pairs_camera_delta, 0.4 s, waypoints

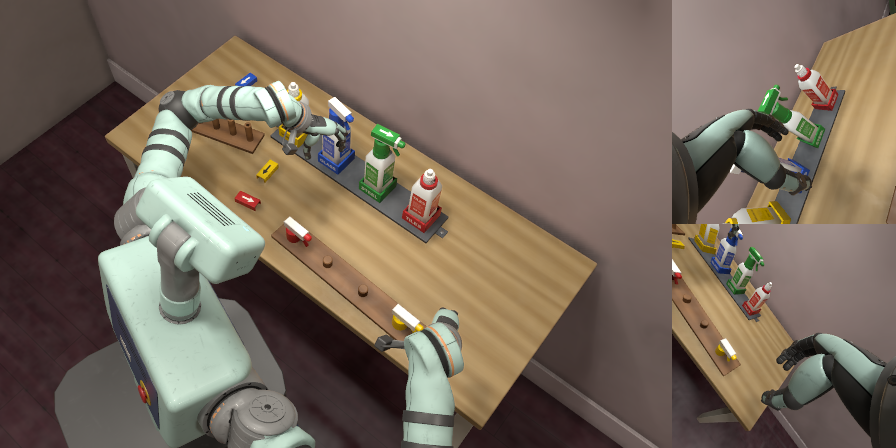R 174 201 1141, 0 52 85, 48 -74 46, 40, tips 12 13 105, 20 65 106, 6 66 105. L -26 -162 1454, -1 52 85, -93 32 -20, 62, tips 13 -2 104, 20 -76 105, 6 -77 105. Base. Camera 1385, 0 -52 -85

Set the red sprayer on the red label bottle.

R: position x=+1 y=+3 z=-1 rotation rx=+0.2 ry=+0.0 rz=+0.0 grip=+1 thumb thumb_x=+0 thumb_y=+0 thumb_z=+0 index index_x=+0 index_y=+0 index_z=+0 middle middle_x=+0 middle_y=+0 middle_z=+0 | L: position x=+1 y=+2 z=-1 rotation rx=+0.1 ry=+0.0 rz=+0.0 grip=+1 thumb thumb_x=+0 thumb_y=-1 thumb_z=+0 index index_x=+1 index_y=+0 index_z=+0 middle middle_x=+1 middle_y=+0 middle_z=+0 | base forward=-88 left=-33 turn_left=-0.1
